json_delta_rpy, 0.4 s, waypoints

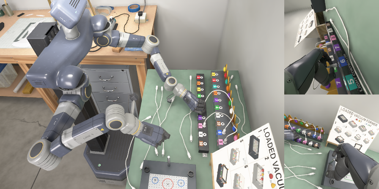R 442 -350 259, 5 26 -96, 99 -17 0, 17, tips 17 25 106, 17 70 108, 7 43 74, -10 40 66, -21 39 60. L 672 -28 56, 87 16 -46, -21 97 -7, 1, tips 17 -34 106, 19 -56 108, 6 -45 63, -10 -43 56, -22 -42 51. Base. Camera 533 -791 1032, -18 64 -74, 98 15 -11

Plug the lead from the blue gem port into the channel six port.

{"right": {"position": {"x": 0.5, "y": -0.1, "z": -0.3}, "thumb": {"thumb_x": 0.2, "thumb_y": 0.0, "thumb_z": 0.7}, "index": {"index_x": -0.7, "index_y": 0.6, "index_z": -0.8}, "middle": {"middle_x": 0.0, "middle_y": 0.5, "middle_z": -0.6}, "ring": {"ring_x": -0.1, "ring_y": 0.0, "ring_z": -0.2}, "little": {"little_x": 0.3, "little_y": -0.1, "little_z": -0.1}}, "left": {"position": {"x": 0.8, "y": 0.1, "z": -1.8}, "rotation": {"roll": 0.0, "pitch": 0.1, "yaw": 0.0}, "grip": 0.00, "thumb": {"thumb_x": 1.8, "thumb_y": -9.1, "thumb_z": -5.0}, "index": {"index_x": 2.0, "index_y": 10.0, "index_z": -6.0}, "middle": {"middle_x": 0.0, "middle_y": 0.0, "middle_z": -0.1}, "ring": {"ring_x": -0.3, "ring_y": 0.5, "ring_z": 0.1}, "little": {"little_x": 0.4, "little_y": 0.0, "little_z": 0.0}}, "base": {"forward": 0.2, "left": 0.1, "turn_left": 0.0}}
